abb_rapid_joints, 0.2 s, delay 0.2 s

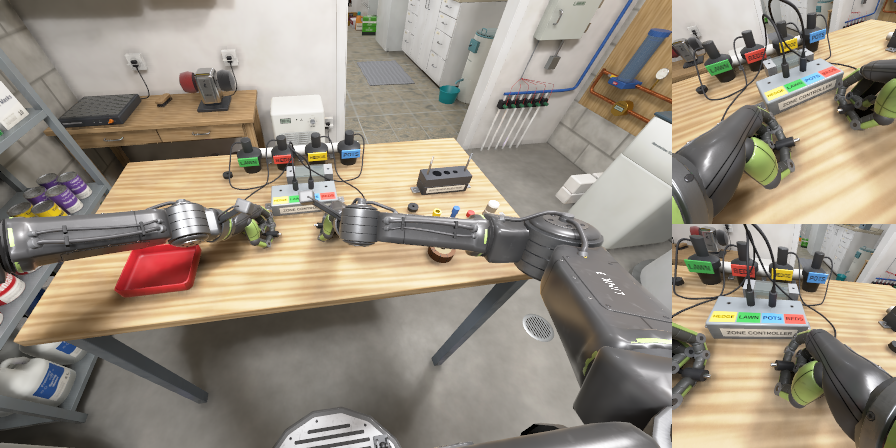R joints 66 31 -86 105 26 -70 114, 539 -34 -5, 18 44 -88, 93 -38 0, 0, tips 17 38 103, 22 61 103, 7 44 68, -10 40 61, -21 40 55. L joints 91 42 -116 100 50 -25 88, 533 87 -4, -5 -46 -88, -99 12 0, 2, tips 18 -35 105, 19 -59 107, 6 -44 66, -10 -40 59, -21 -39 53. Torso joints 396. Base. Camera 101 -10 504, 67 -9 -74, -13 -99 0
T_ROB_R: MoveAbsJ [66.2,31.2,-85.5,104.7,25.6,-69.5,114.1], vmax, fine, tool0;
T_ROB_R: g_MoveTo 0.0;
T_ROB_R: Set_thumb [16.8,37.6,102.6];
T_ROB_R: Set_index [21.6,60.9,102.9];
T_ROB_R: Set_middle [6.6,43.5,68.3];
T_ROB_R: Set_ring [-10.2,39.7,60.7];
T_ROB_R: Set_little [-21.0,39.8,55.0];
T_ROB_L: MoveAbsJ [90.7,42.3,-116.1,100.4,50.4,-25.4,88.2], vmax, fine, tool0;
T_ROB_L: g_MoveTo 1.5;
T_ROB_L: Set_thumb [18.3,-34.7,105.2];
T_ROB_L: Set_index [19.3,-58.7,107.2];
T_ROB_L: Set_middle [6.1,-43.8,66.4];
T_ROB_L: Set_ring [-10.1,-40.2,59.0];
T_ROB_L: Set_little [-21.0,-39.4,53.5];
Set_torso [396.2];
Set_base [0.0,0.0,0.0];

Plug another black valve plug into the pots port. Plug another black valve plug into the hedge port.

T_ROB_R: MoveAbsJ [66.1,31.2,-85.6,104.7,25.6,-69.4,114.1], vmax, fine, tool0;
T_ROB_R: Set_thumb [21.1,58.0,91.3];
T_ROB_R: Set_index [22.8,40.0,93.0];
T_ROB_R: Set_middle [6.6,43.6,64.1];
T_ROB_R: Set_ring [-10.2,40.7,57.8];
T_ROB_R: Set_little [-21.3,40.8,51.8];
T_ROB_L: MoveAbsJ [90.6,42.3,-116.1,100.4,50.4,-25.3,88.2], vmax, fine, tool0;
T_ROB_L: g_MoveTo 0.0;
T_ROB_L: Set_thumb [19.3,-42.8,100.2];
T_ROB_L: Set_index [20.5,-48.8,101.3];
T_ROB_L: Set_middle [6.2,-44.8,63.1];
T_ROB_L: Set_ring [-10.0,-41.6,56.3];
T_ROB_L: Set_little [-20.9,-40.4,51.9];
Set_base [0.0,-0.1,0.0];
